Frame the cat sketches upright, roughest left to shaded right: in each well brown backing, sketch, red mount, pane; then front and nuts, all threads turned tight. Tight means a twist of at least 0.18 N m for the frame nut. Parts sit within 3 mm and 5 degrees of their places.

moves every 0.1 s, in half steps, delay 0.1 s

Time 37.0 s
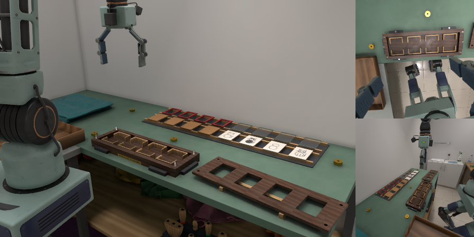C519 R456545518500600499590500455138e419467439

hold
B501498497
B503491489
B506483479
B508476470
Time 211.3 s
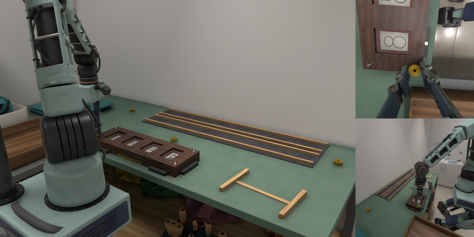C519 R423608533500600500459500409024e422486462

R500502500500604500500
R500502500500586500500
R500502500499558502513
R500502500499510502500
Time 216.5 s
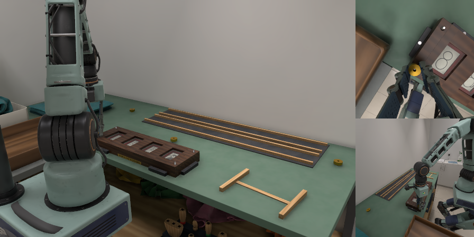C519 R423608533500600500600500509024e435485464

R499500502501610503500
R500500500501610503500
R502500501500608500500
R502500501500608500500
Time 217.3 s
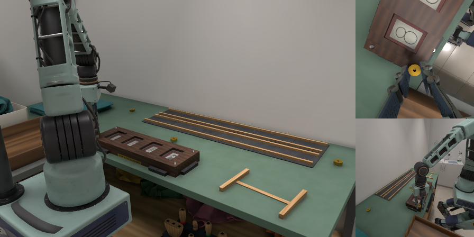C519 R423608533500600500500500400024e425485463

R500502500499610502500
R500502500499608502500e469506496
R501502498500606500500
R501502498500586500500
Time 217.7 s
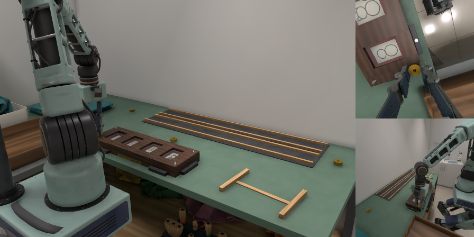C519 R423608533500600500426500433024e420486462

R501502498500558500513
R500500500498510499500
R500500500498464499500
R500500500500426500500
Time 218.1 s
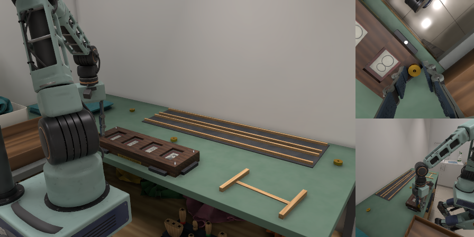C519 R423608533500600500411500455037e417487462

R500500500502402501500
R502500501501394498500
R500500500501392498500
R497498501500392500500
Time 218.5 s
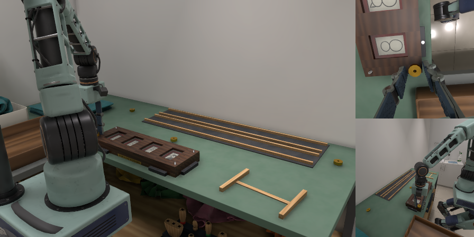C519 R423608533501600500463500407038e421486462

R500500500500392500500
R500500500500392500500
R500500500500394500500
R502500501500392500500
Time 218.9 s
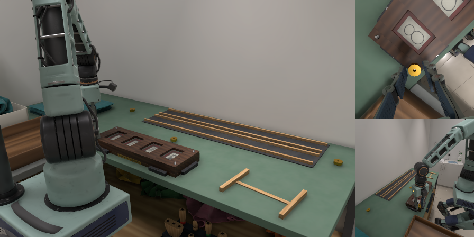C519 R423608533500600500543500410038e427485463

R502500501501392498500
R500498500501394498500
R498500499500394500500
R500500500500394500500
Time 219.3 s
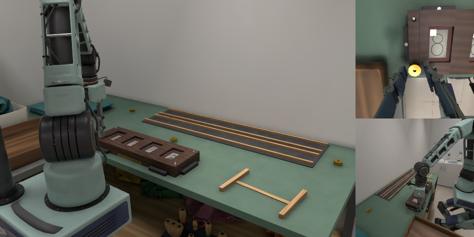C519 R423608533501600500595500469038e432485463

R500500500500392500500
R500500500500394500500
R500500500500394500500
R500500500501392498500e514500504
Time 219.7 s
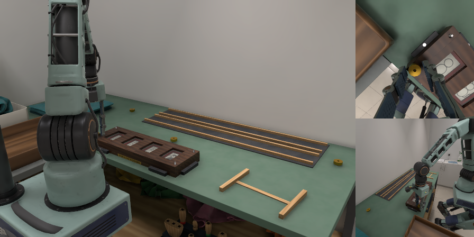C519 R423608533500600500587500549038e437485464

R500500500501392498500
R500500500500394500500
R502500501500394500500
R500500500501392498500
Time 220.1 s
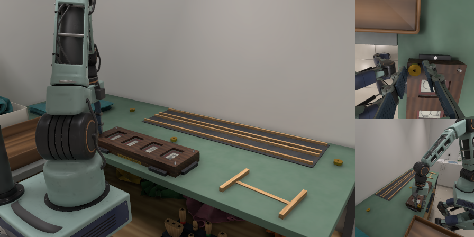C519 R423608533500600500525500597038e441485465

R500500500501392498500
R500500500500392500500
R500500500500394500500
R500500500500392500500
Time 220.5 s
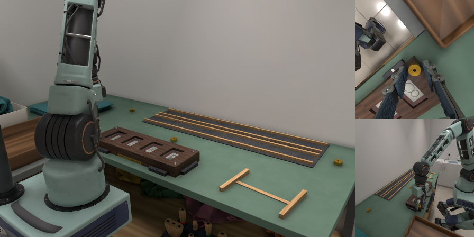C519 R423608533500600500446500584038e446486466

R500500500501392498500
R500500500501392498500e520506504
R500500500500398500480
R500500500500416500500
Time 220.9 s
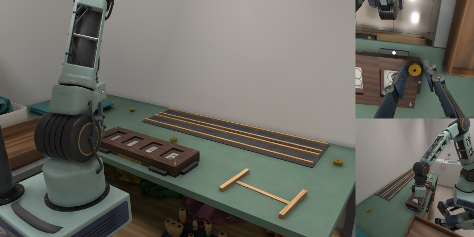C519 R423608533500600500402500518038e452487467

R500500500500442500500
R498500499500470500500
hold
hold
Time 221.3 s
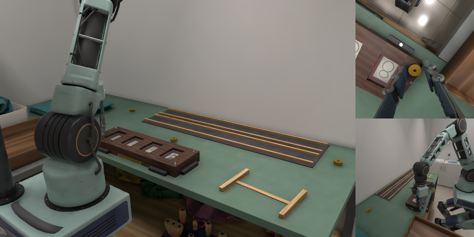C519 R423608533500600500402500482038e455489468

R500500500500500500500
hold
hold
R500500500500546500500
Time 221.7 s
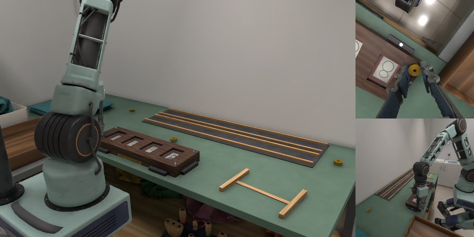C519 R423608533500600500402500481026e455489468

R500500500499592502500
R500500500499608502500
R500500500500608500500
R500500500500610500500
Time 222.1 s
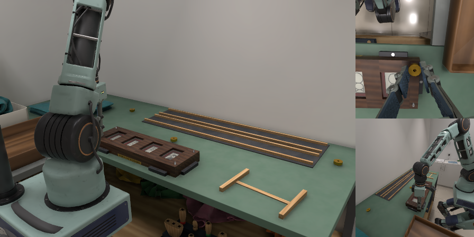C519 R423608533499600500411500545026e451487467

R500500500500608500500
R500500500500610500500
R500500500499610502500
R500500500499608502500
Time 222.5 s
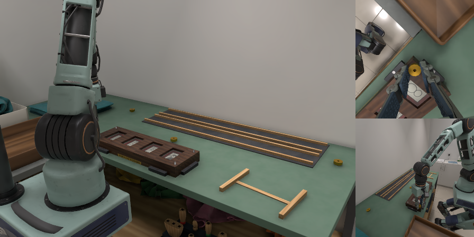C519 R423608533500600500474500596026e445486466

R500500500499608502500
R500500500498610499500
R500500500498610499500
R500500500499608502500
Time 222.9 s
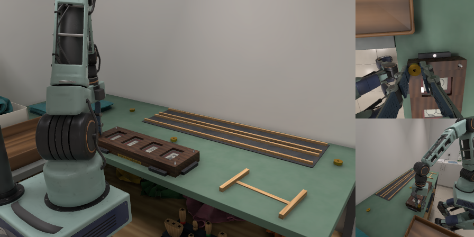C519 R423608533500600500553500585026e440485465

R500500500499608502500
R500500500500610500500e471500497
R500500500500610500500
R500500500500610500500
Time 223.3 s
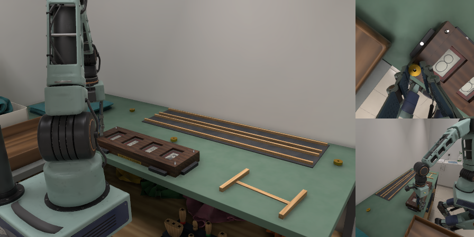C519 R423608533500600500598500518026e435485464

R500500500499608502500
R500500500499610502500
R500500500500608500500
R500500500500610500500
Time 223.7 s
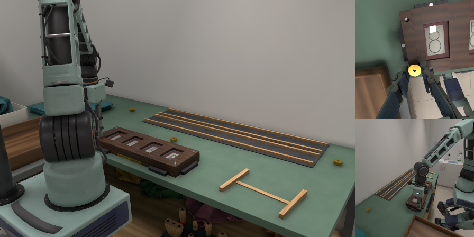C519 R423608533500600500585500448026e431485463

R500500500500606500500
R500500500500588500500
R500500500500572500500
R500500500500566500500
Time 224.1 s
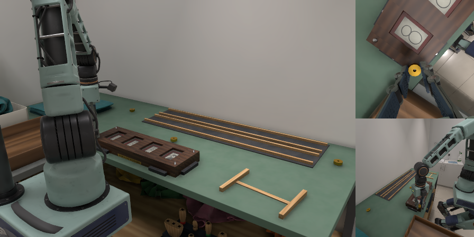C519 R423608533500600500519500402026e426485463

R500500500500562500500
R500500500500544500500
R500500500500528500500
R500500500500522500490
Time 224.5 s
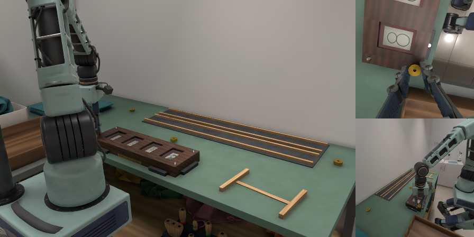C519 R423608533500600500483500402025e424486463

R500500500500520500500
R500500500500520500500
R500500500500524500500
R500500500502540501500e486502496
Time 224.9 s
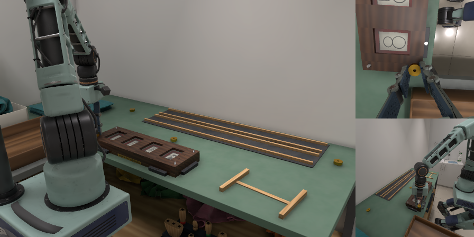C519 R423608533500600500467500406024e423486463

R500500500502552501500
R500500500500488500500
hold
hold
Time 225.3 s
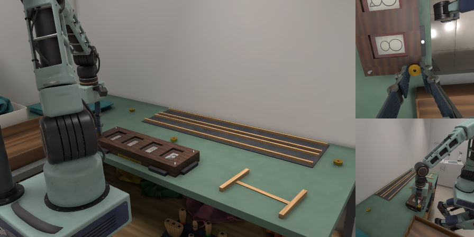C519 R423608533500600500458500409025e421486462

hold
hold
R500500500500514500500
R500500500500526500500
R500500500500520500500
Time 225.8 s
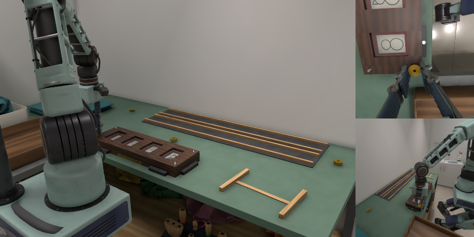C519 R423608533500600500456500410024e421486462

hold
R500500500500504500500
hold
R500500500500502500519
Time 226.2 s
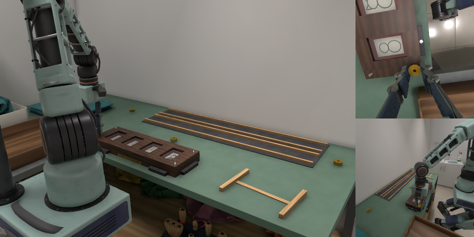C519 R423608533500600500448500414025e421486462

hold
hold
hold
hold
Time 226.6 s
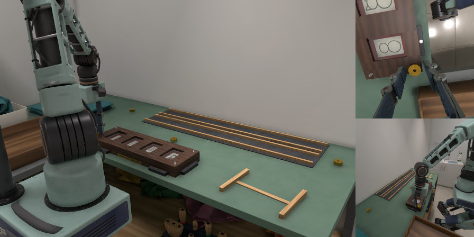C519 R423608533500600500448500415044e421486462

hold
R500496500
R500480500
R501464507500498500500
R508458534499486497500
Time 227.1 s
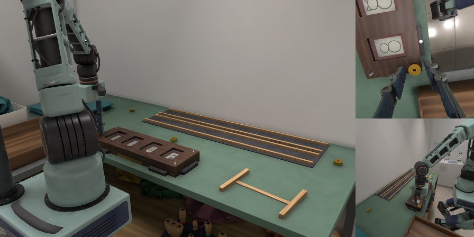C519 R423606533500600500448500415044e421486461

R514464564496472494500
R518480586496458490500
R521494595496448488500
R522500598497440486500
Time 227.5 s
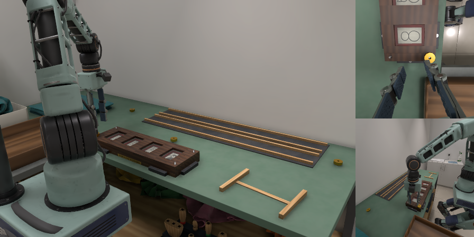C519 R426599546505600498466500406044e421490468

R521502600500436485500
R519500599502430484500
R520500597505428483500
R521500600509426484500
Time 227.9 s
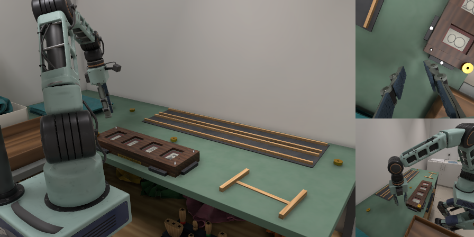C519 R431599567516599501514499401044e420502483

R520500602511422485500
R520498602513422484500
R520498602514424486500
R520498602515428489500
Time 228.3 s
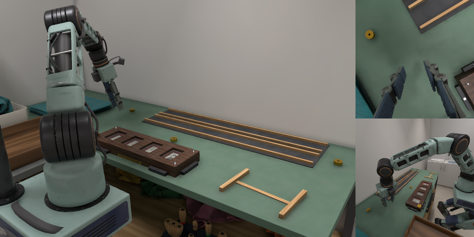C519 R435599589522596518566499425044e424510491

R520498602516430492500
R518498601518436494500
R518504601517440496500
R517522589516450498500
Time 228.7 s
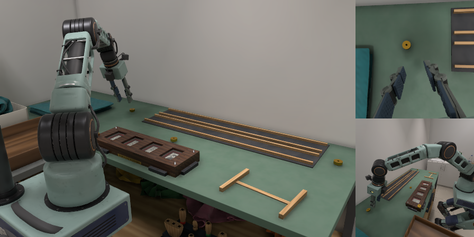C519 R440599611514592537595499468044e433519499

R513540573513460501500
R507544544508474501500
R503538519
R498518506504496500500
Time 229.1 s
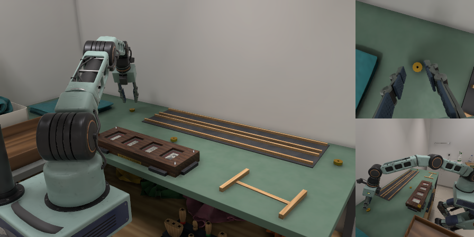C519 R443606626501589546600500498044e442535507

R497506501
hold
hold
R503506503
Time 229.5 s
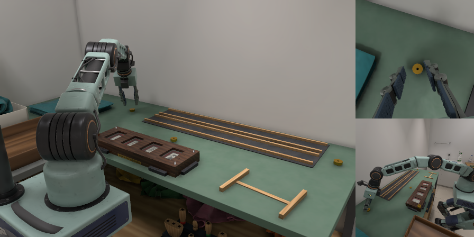C519 R443609627501588547600499500044e442535506

R508514508
R506524507
R501528503
R499528502
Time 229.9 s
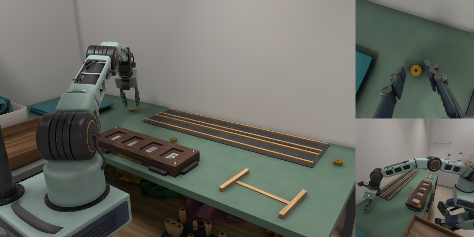C519 R444611628501588547600500499044e443538508

R500522500
R500514500
R500508500500500500473
hold
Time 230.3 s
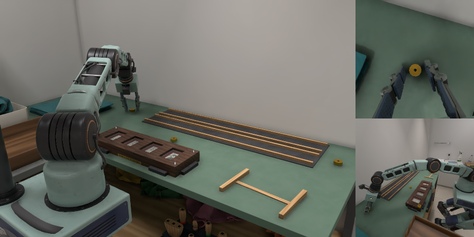C519 R443616628501588547600500499044e443540508

hold
hold
hold
hold
